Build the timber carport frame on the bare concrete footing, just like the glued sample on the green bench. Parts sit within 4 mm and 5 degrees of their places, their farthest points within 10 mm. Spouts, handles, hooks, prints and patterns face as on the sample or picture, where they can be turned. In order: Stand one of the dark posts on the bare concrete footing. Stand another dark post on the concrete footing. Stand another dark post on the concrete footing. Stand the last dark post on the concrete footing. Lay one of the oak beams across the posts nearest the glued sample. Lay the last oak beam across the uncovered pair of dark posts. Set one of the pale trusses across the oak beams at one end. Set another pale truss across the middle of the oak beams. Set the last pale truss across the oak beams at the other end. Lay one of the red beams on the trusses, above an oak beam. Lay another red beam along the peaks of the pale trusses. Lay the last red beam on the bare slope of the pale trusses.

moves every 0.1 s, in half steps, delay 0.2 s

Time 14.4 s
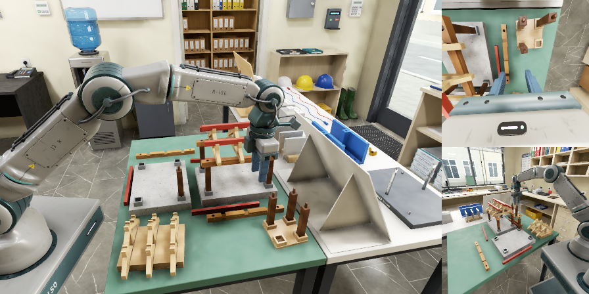C529 R528612404499600500525500403042e442543383

R525530489
R509524496498500499500
R503518499
R500508500
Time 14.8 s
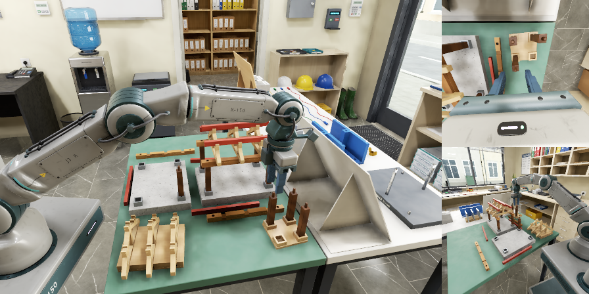C529 R537619401499600501526501403042e452556382

hold
R500500500
hold
R499502502
R498508499
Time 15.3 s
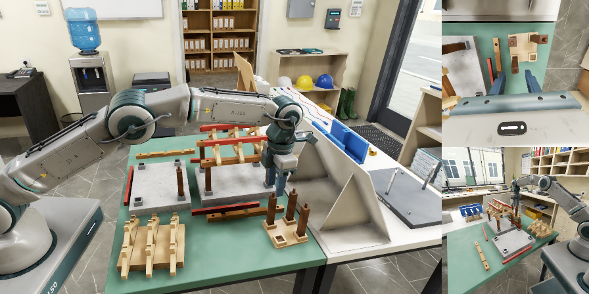C529 R538621401499600500526500403042e452557383

R498518499
R500532500
R500542500
R500542500
